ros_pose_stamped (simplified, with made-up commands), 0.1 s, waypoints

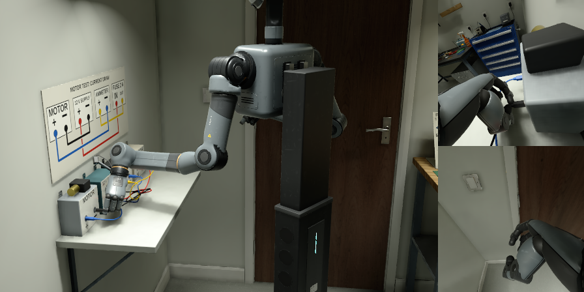R 468 -302 1115, 56 33 -76, 36 -92 -13, 11, tips 17 27 108, 26 66 109, 6 44 75, -13 41 67. L 328 557 958, 18 23 -96, 86 -51 4, 0, tips 13 -40 106, 24 -52 108, 6 -44 65, -13 -41 58. Base. Camera -1011 1318 1611, 69 -68 -27, -70 -71 -1
right_pose: {position: {x: 0.4680, y: -0.3021, z: 1.1147}, orientation: {x: -0.925, y: -0.153, z: -0.324, w: 0.125}}
right_gripper: {position: 0.0110}
right_thumb: {thumb_x: 0.0171, thumb_y: 0.0272, thumb_z: 0.1076}
right_index: {index_x: 0.0257, index_y: 0.0657, index_z: 0.1092}
right_middle: {middle_x: 0.0056, middle_y: 0.0436, middle_z: 0.0750}
right_ring: {ring_x: -0.0131, ring_y: 0.0406, ring_z: 0.0666}
left_pose: {position: {x: 0.3282, y: 0.5575, z: 0.9584}, orientation: {x: -0.858, y: -0.492, z: -0.135, w: 0.055}}
left_gripper: {position: 0.0000}
left_thumb: {thumb_x: 0.0135, thumb_y: -0.0404, thumb_z: 0.1056}
left_index: {index_x: 0.0244, index_y: -0.0518, index_z: 0.1080}
left_middle: {middle_x: 0.0056, middle_y: -0.0438, middle_z: 0.0647}
left_ring: {ring_x: -0.0134, ring_y: -0.0412, ring_z: 0.0582}
base: {forward: 0.0000, left: 0.0000, turn_left: 0.000}

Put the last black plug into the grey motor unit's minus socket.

right_pose: {position: {x: 0.4672, y: -0.3025, z: 1.1148}, orientation: {x: -0.926, y: -0.152, z: -0.321, w: 0.126}}
right_thumb: {thumb_x: 0.0168, thumb_y: 0.0266, thumb_z: 0.1081}
right_index: {index_x: 0.0253, index_y: 0.0657, index_z: 0.1093}
right_middle: {middle_x: 0.0056, middle_y: 0.0433, middle_z: 0.0746}
right_ring: {ring_x: -0.0134, ring_y: 0.0404, ring_z: 0.0658}
left_pose: {position: {x: 0.3443, y: 0.5634, z: 0.9574}, orientation: {x: -0.862, y: -0.485, z: -0.138, w: 0.054}}
left_thumb: {thumb_x: 0.0215, thumb_y: -0.0575, thumb_z: 0.0954}
left_index: {index_x: 0.0234, index_y: -0.0337, index_z: 0.0948}
left_middle: {middle_x: 0.0056, middle_y: -0.0437, middle_z: 0.0641}
left_ring: {ring_x: -0.0133, ring_y: -0.0414, ring_z: 0.0578}
base: {forward: 0.0001, left: 0.0000, turn_left: -0.001}
